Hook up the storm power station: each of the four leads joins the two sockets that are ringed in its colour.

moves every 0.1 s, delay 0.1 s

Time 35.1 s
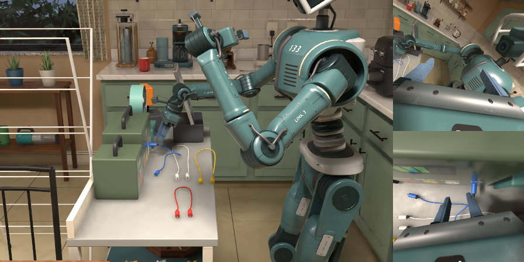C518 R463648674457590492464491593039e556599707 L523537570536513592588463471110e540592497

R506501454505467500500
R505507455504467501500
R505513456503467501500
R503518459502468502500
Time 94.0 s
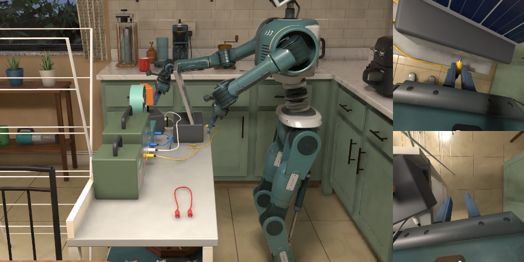C518 R445646815459591509483482597030e541589821 L515659754457588521499476597013e529599669

L492500500
L491500500
L487500499
L485499499
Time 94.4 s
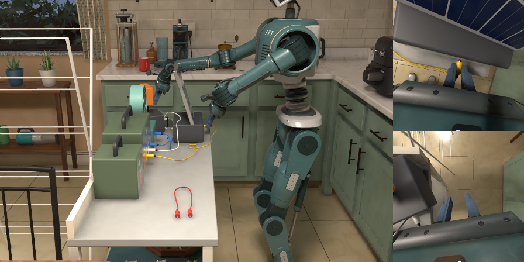C518 R445645815459591509483482597030e541588821 L513659755459589521499476597013e529598669

L486499499
hold
hold
L485500500
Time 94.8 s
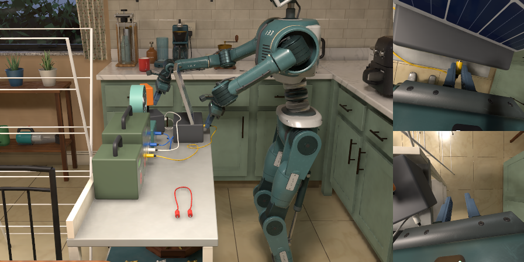C518 R445645815459591509483482597030e541589821 L512659754460589521499476597013e529598669

L485500500
L486499500
hold
hold
L492499500
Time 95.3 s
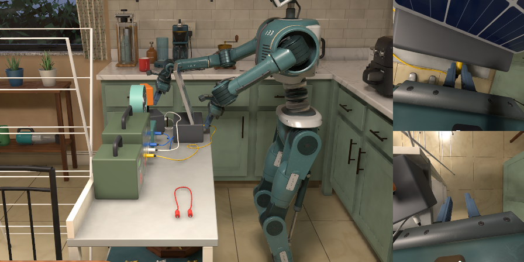C518 R445645815459591509483482597030e541589821 L512659754460589521499476597013e529598669

L497499500
L498499500
hold
hold
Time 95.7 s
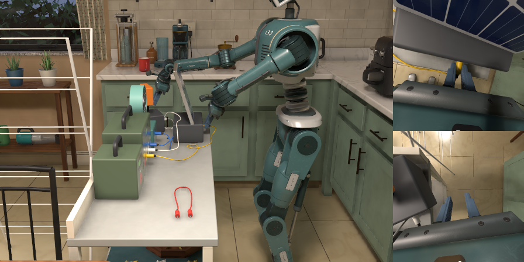C518 R445646815459591509483482597030e541589821 L512659755458588521499476597013e529599669

L500499500
L501499500
hold
hold
L502499500500500500517
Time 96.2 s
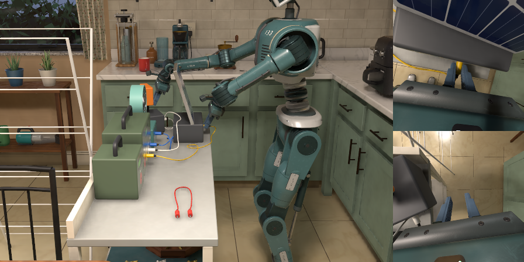C518 R444646815459591509483482597030e541589821 L512659755457588521499476597013e529599669

hold
hold
hold
L501496498
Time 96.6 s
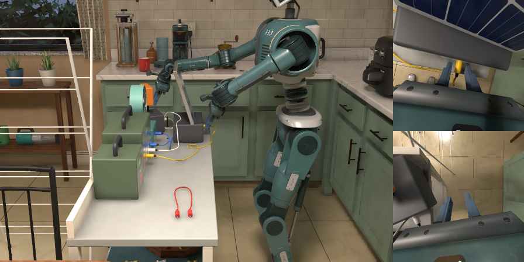C518 R445646815459591509483482597030e541588821 L512659755457588521499476597030e529599669

L505487496500499499500
L509480486500496498500
L513478468500492497500
L513482452500489495503e496496462
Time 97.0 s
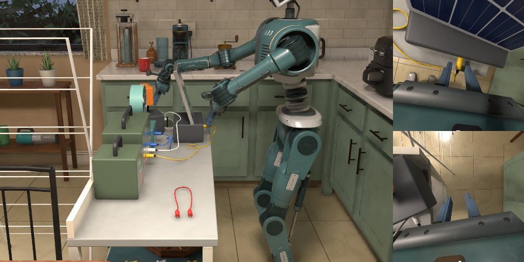C518 R445646815459591509483482597030e541589821 L515654752458589520496476597030e528598666

L511487444500487494500e499496455
L508492440499486494500
L505495438499486494500
L502497437499486495500
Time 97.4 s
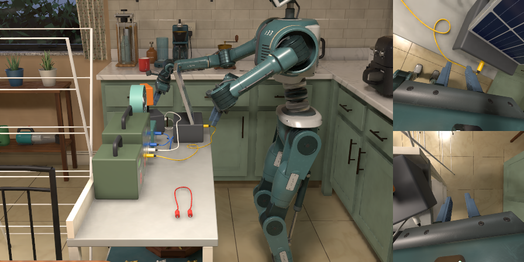C518 R444646815459591509483482597030e541588821 L519647729462592513476477594033e528596647

L498499436498485495500
L495500437498485495503e518487449
L493500438498485495500e520483450
L491500439498485496500e523482453
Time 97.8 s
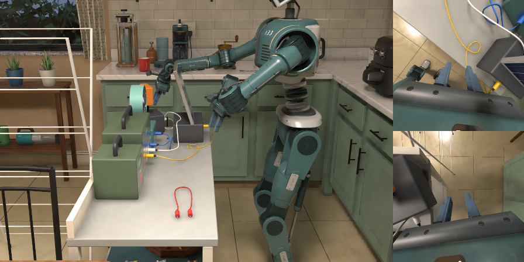C518 R445646815459591509483482597030e541588821 L519647702468594504455481587036e535593624

L490500439498486496500e526481456
L489499439498486497503e528480460
L489499439497485497500e528479465
L490499439497485497500
